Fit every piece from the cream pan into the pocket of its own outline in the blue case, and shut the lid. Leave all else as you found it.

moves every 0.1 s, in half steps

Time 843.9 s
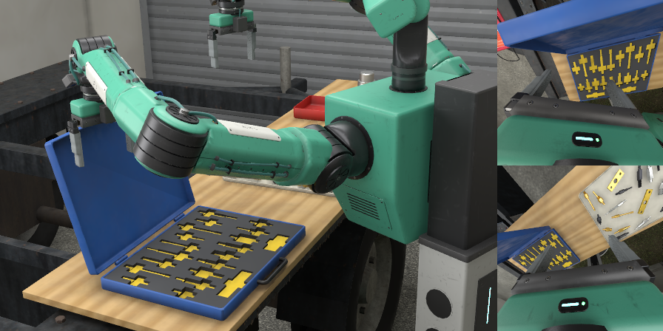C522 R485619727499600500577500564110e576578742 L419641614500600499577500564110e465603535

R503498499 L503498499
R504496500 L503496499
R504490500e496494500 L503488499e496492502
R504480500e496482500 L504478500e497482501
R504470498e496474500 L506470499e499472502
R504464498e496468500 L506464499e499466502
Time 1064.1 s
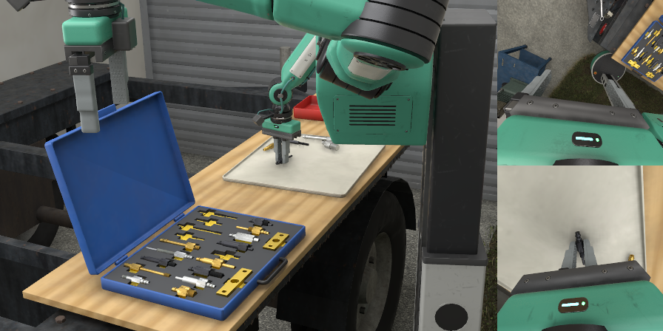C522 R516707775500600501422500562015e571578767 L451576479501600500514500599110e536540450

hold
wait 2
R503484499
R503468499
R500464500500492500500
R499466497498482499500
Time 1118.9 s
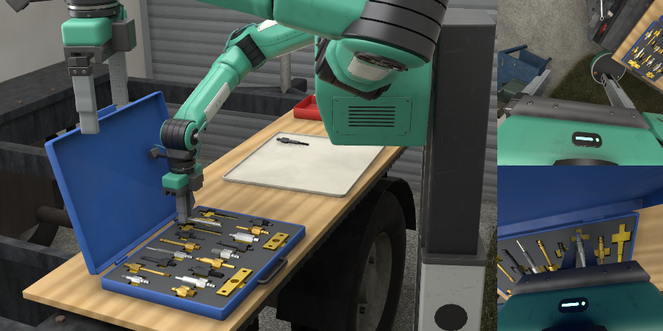C522 R453698660499600500546500589016e496611736 L450576479501600500514500599110e537540450

R503508502
R503514502501500503500
R504512500
R503506499
R502504501
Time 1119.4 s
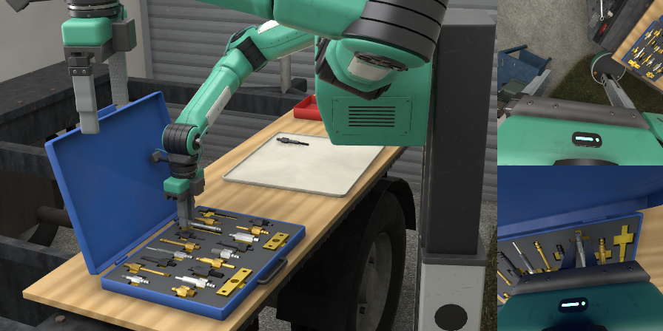C522 R453701660498600501546500589016e497613735 L450576479501600500514500599110e537540450

R501504503
R502504501
R502504501
hold
hold
hold
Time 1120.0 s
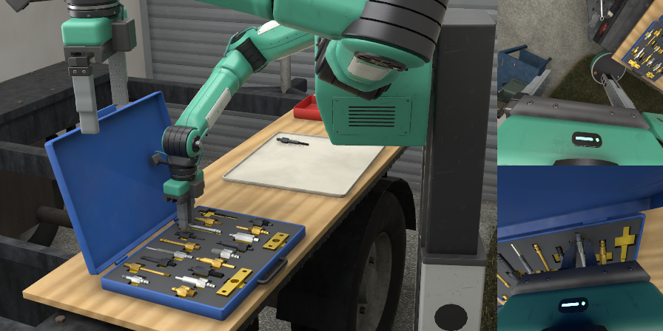C522 R453703660498600501546500589016e496613735 L450576479501600500514500599110e537540450

R503498502500500500510
R503498502500500500504
hold
hold
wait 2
R503484502
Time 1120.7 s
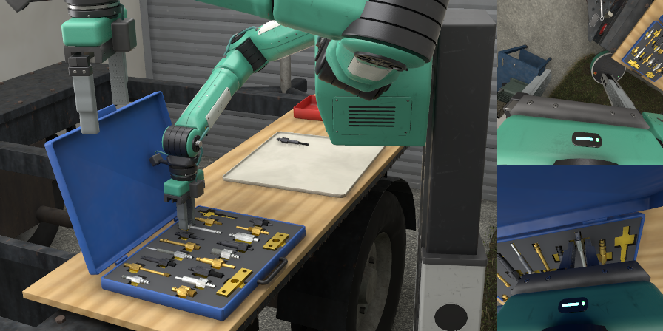C522 R453702660498600501546500589020e497613735 L450576479501600500514500599110e537540450

R503470502500504500500
R504470505500512500500
R507474507500520500500
R513476513500528500500e510488514
R517476518500532500508
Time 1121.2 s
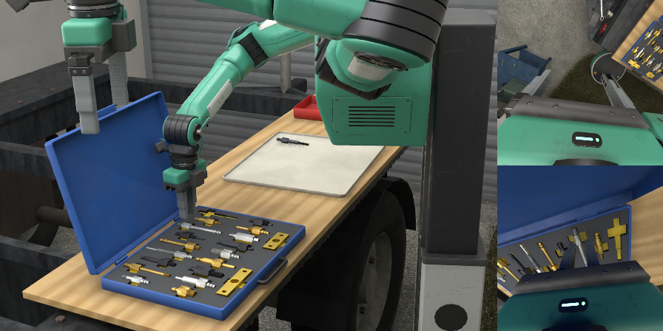C522 R455695661499600501559500581020e498610738 L450576479501600500514500599110e537540450

R521480523500534500500
R526486526500536500500
R529490528500538500500
R529496528500536500500
R526498529502536501500
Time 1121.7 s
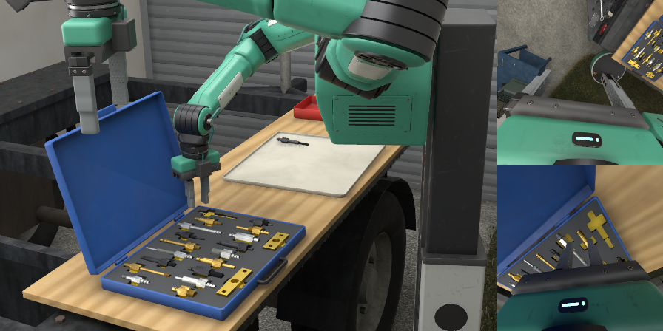C522 R461692668499600502583500556028e506609744 L451576479501600500514500599110e537540450

R528498527500536500500
R528500527500536500500
R526500529500536500500
R529498528500536500500
R529498528502536501500
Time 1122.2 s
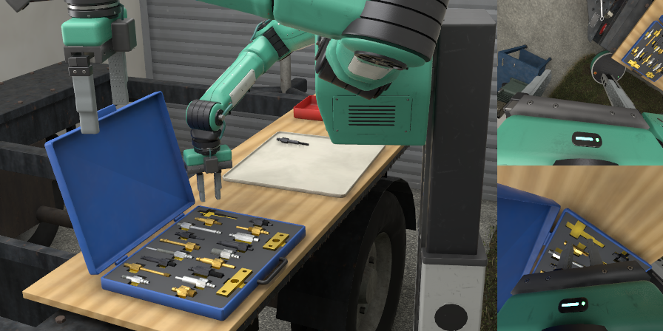C522 R468692676499600502597500524028e515609750 L450576479501600500514500599110e537540450

R528500530502538501500
R528500527500536500500
R526498529500536500500
R528500530500536500500
R525500531500536500500
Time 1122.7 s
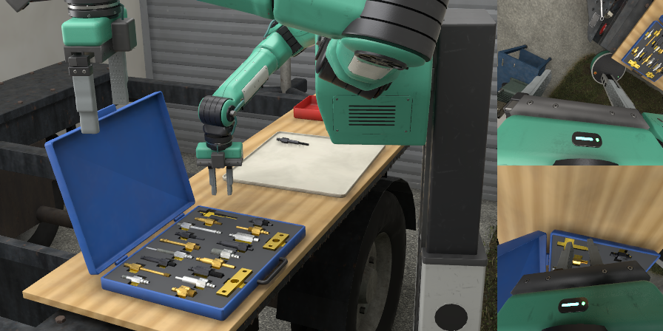C522 R475692683500600503599500489028e525608755 L450576479501600500514500599110e537540450

R525498531500538500500
R525498531500538500500e528484516
R525500531500536500500
R523500531501536498500
R520498532501536498500
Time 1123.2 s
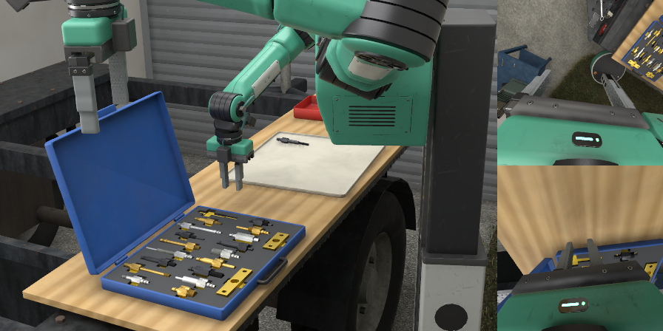C522 R482692692501600503589500454028e534604759 L451576479501600500514500599110e537540450

R522498533500536500500
R522500533500536500500
R520500535500536500500
R519498534502536501500
R519498534502536501500
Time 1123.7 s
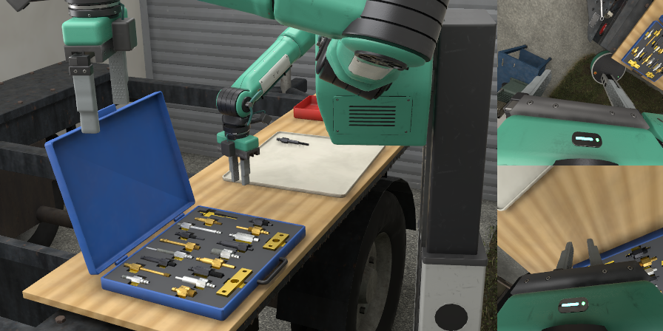C522 R487692701502600502568500426028e543600763 L451576479501600500514500599110e537540450

R519500534500536500500
R516500534500536500500
R516498534500536500500
R515498536501536498500
R515500536500536500500
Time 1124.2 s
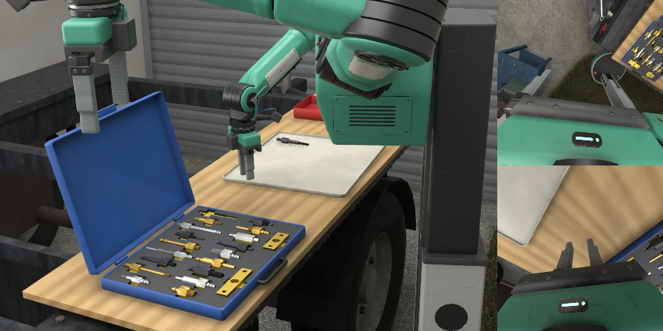C522 R491692710503600501541500409028e551595765 L451576479501600500514500599110e537540450

R514500538500538500500
R512500536500538500500
R513498535500536500500
R513498535500536500500
R510498535500536500500
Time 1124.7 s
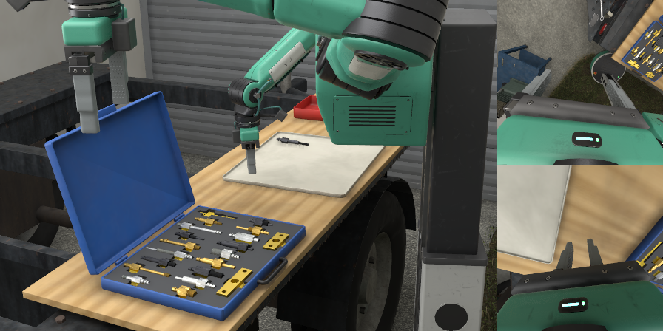C522 R494692720503600500507500400028e558590766 L451576479501600500514500599110e537540450

R512500536501536498500
R512500536501536498500
R513500535500536500500
R512498536500536500500
R512498536500536500500
